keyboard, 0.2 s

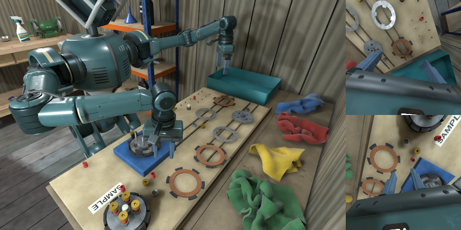R -33 441 431, -3 100 1, -100 -3 1, 38. L 250 343 942, 1 100 -1, -8 1 100, 110. Base. Camera 567, -1 56 83, 100 1 0

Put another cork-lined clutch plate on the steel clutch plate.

R> d11 f34 s9 e6 l1
